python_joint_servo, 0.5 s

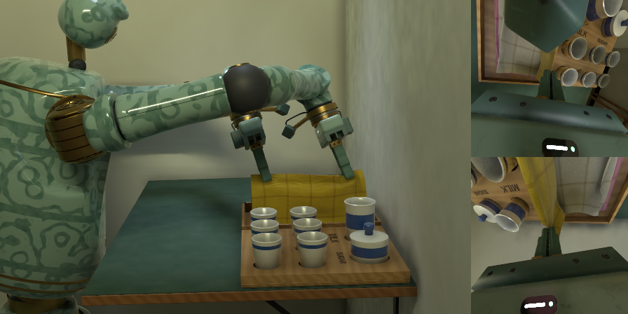R joints 120 22 -106 73 -137 113 26, 669 -215 126, 24 -39 -89, 27 91 -32, 2. L joints 102 -4 -78 85 105 -95 101, 500 -165 126, 17 -37 -91, -29 -90 32, 2. Torso joints 192. Base. Camera 56 -1489 467, 27 94 -21, 96 -28 -4
right.servo_j([2.089, 0.382, -1.850, 1.278, -2.387, 1.967, 0.457])
right.gripper.move(0.002)
left.servo_j([1.788, -0.061, -1.361, 1.485, 1.840, -1.657, 1.770])
left.gripper.move(0.002)
torso.move(0.192)
base.move(0.000, 0.000, 0.000)

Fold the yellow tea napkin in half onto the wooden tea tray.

right.servo_j([2.057, 0.282, -1.880, 1.180, -2.395, 1.975, 0.448])
left.servo_j([1.721, 0.028, -1.347, 1.560, 1.795, -1.604, 1.730])
left.gripper.move(0.001)
base.move(0.000, 0.000, -0.001)
